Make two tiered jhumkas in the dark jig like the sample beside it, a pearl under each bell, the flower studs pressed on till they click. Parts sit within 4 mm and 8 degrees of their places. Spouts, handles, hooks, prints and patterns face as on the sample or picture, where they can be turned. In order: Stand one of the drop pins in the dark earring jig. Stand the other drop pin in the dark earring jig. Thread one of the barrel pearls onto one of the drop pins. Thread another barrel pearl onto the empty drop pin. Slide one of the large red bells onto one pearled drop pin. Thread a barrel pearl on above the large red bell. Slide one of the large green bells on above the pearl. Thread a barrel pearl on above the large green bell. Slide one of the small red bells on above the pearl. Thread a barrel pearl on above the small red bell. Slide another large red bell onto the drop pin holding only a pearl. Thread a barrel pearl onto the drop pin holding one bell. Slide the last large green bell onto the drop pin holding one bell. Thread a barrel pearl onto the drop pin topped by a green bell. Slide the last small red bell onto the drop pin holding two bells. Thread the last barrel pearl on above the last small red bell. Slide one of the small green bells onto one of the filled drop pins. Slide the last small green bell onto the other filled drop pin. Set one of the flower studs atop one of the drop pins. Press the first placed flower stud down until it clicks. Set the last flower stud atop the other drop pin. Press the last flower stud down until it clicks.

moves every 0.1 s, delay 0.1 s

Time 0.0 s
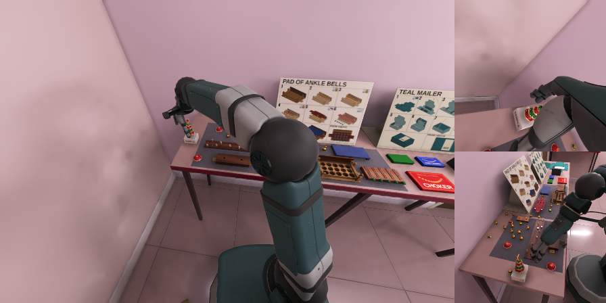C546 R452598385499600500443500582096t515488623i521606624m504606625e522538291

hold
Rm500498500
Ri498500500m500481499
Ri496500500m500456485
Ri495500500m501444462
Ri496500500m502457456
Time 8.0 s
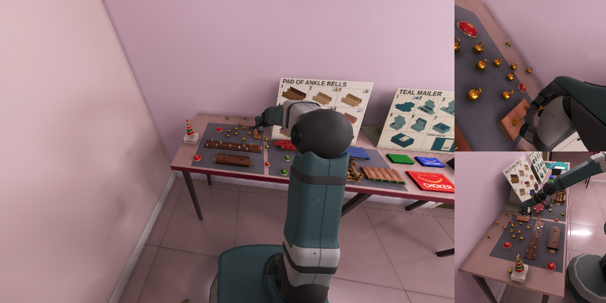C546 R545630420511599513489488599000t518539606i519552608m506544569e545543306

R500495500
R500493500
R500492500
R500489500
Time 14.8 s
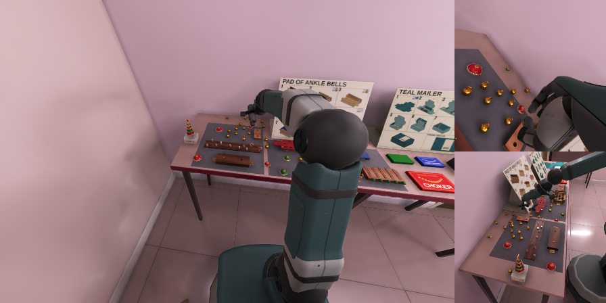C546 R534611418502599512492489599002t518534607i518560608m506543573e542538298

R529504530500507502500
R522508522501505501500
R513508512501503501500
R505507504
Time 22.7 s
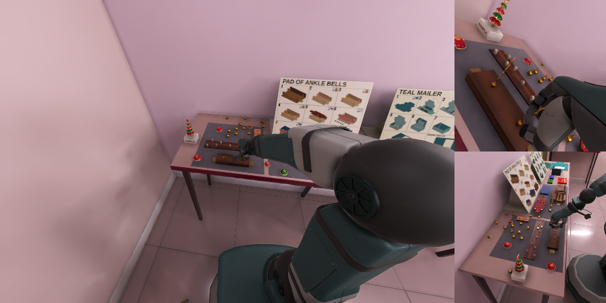C546 R518630373498599512482488598000t518538606i519552608m507543569e542529269

Rt500492501i499510500m500500502
Rt500496500i499507500
Rm500500502
Rm500500502
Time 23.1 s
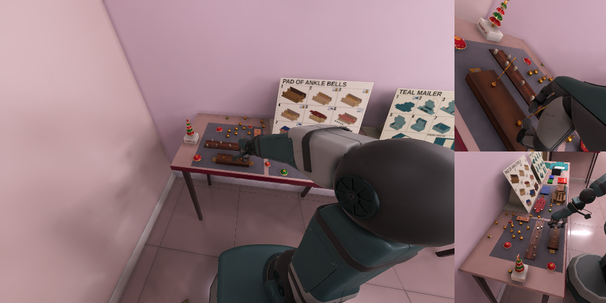C546 R518630373498599512482488598006t518532607i518561608m507543571e542529269

Rm500500502
Rm500500502
Rm500500502
hold
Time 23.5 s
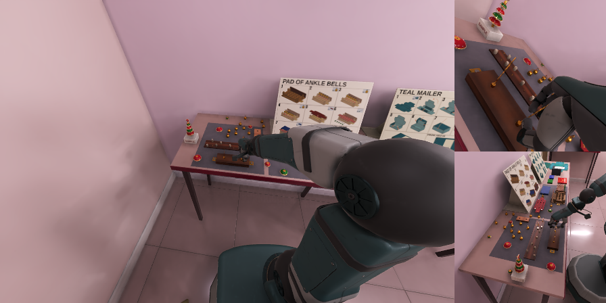C546 R518630373498599512482488598005t518532606i518562608m507543573e542529269

hold
hold
hold
hold
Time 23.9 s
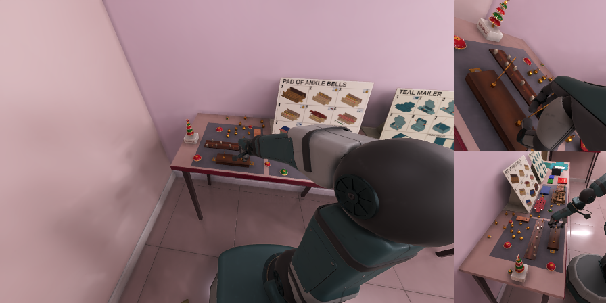C546 R518630373498599512482488598005t518532606i518562608m507543574e542529269

hold
hold
hold
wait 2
R500486500
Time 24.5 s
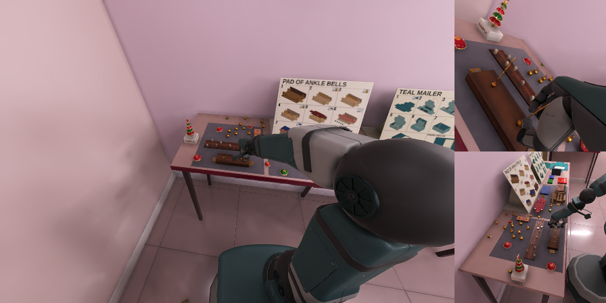C546 R518630373498599512482488598005t518532606i518562608m507543574e542529269

R500470501
R500457506500500500500
R500456515499500500500t500498500i500502500
R500474533498501499500
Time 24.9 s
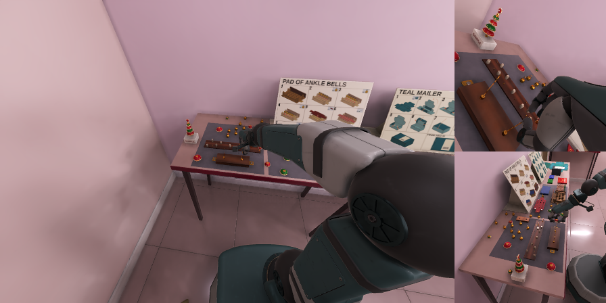C546 R518614376498599511482488598006t518532606i518562608m507543574e543529264

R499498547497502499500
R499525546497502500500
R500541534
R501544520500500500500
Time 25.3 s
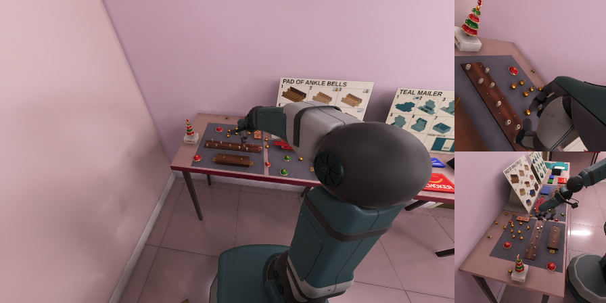C546 R518621393499600507484493598008t518530606i518563608m507543574e540532283

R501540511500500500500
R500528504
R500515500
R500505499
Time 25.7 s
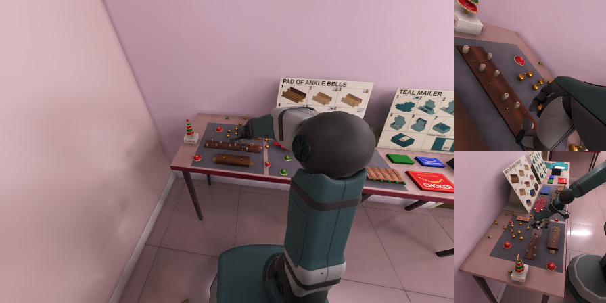C546 R518633396499600507484493599008t518530606i518563608m507543574e539535291

hold
hold
R497489504
R493482508500499500500
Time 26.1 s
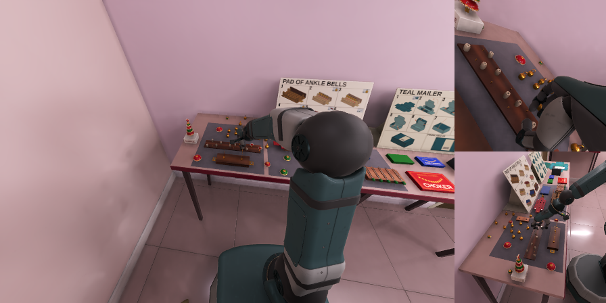C546 R517632397499600507484493598008t518530606i518563608m507543574e539535291

R488492512500498500500
R486508514500497500500
R490514510
R496510504
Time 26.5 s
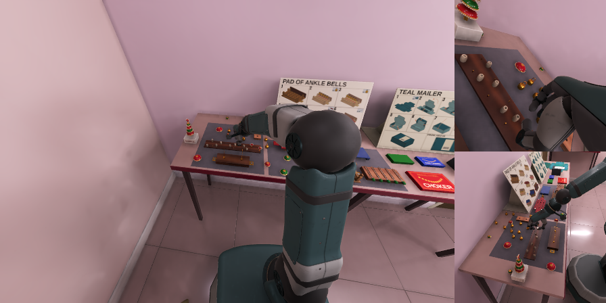C546 R513633401499600507481493598008t518530606i518563608m507543574e537537295

R500504500
hold
hold
hold
R498507500
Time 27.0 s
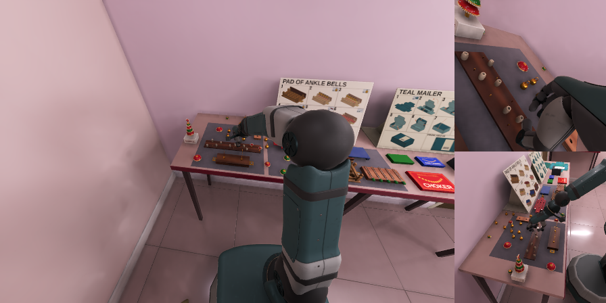C546 R513634402499600507481493598008t518530606i518563608m507543574e537537296

R497515501
R497516501
R499511500
R500505499
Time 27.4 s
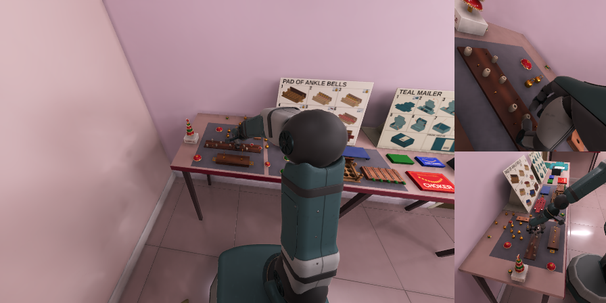C546 R512638402498600507481493598008t518530606i518563608m507543574e536539299

hold
hold
Rt500505500i500495500
hold
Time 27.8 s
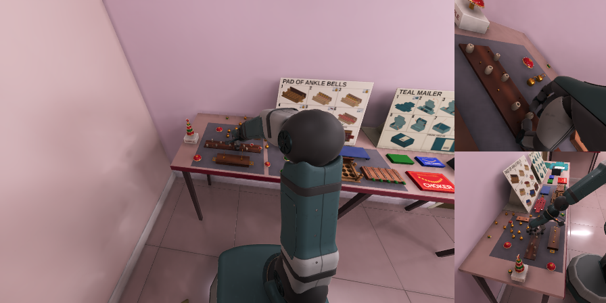C546 R512640402498600507481493598008t518530606i518563608m507543574e536539299

Ri500495500
Ri501495500
Ri501495500
Rt500498499i500499499
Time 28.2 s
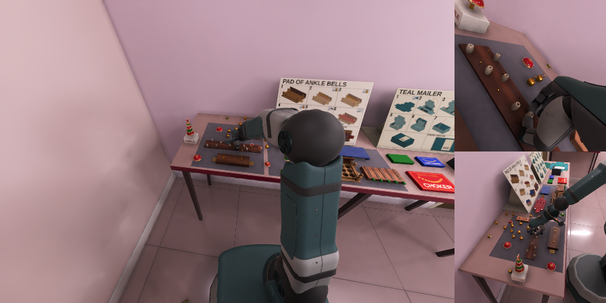C546 R512640402498600507481493598001t518535607i518558608m507543574e536539299

Rt500500498i500499498m500501498
Rm500500497
Rt500503499i500498499m500500497
Ri500498500m500500497
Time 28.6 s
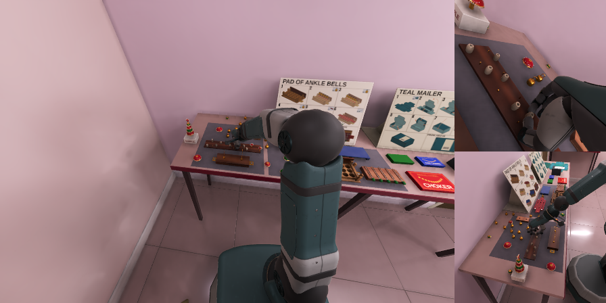C546 R512640402498600507481493598001t517534605i519557607m507543572e536539299

Rt501502500m500500497
Rm500500497
Rm500500497
Rt500502499i500497499
